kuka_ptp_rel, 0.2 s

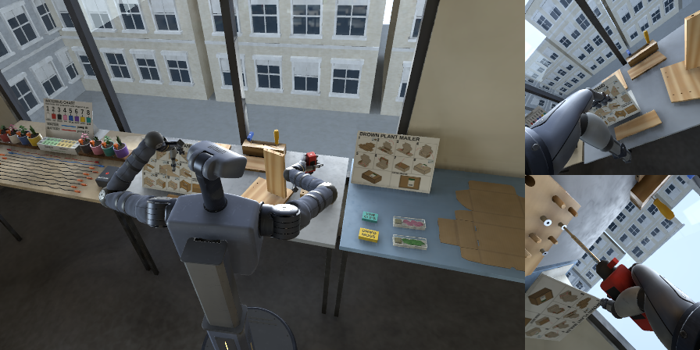R joints 65 28 -91 66 -11 -68 7, 735 -323 1001, 40 -91 -7, 88 40 -27, 0, tips 23 33 125, 21 46 113, 6 33 95, -8 33 95, -25 45 105. L joints 51 65 -17 129 70 -104 43, 444 316 1223, 0 0 -100, -100 0 0, 96, tips 15 12 123, 21 -106 124, 4 -106 125, -13 -107 122, -28 -104 102. Torso joints 798. Base. Camera -696 -348 2225, 72 17 -67, 16 -98 -8

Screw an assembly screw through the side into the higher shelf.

R: PTP_REL {A1 0.34, A2 0.81, A3 0.23, A4 1.74, A5 0.25, A6 -0.85, A7 -0.62}
L: PTP_REL {A1 -0.35, A2 0.44, A3 0.49, A4 0.35, A5 0.38, A6 0.16, A7 0.12}
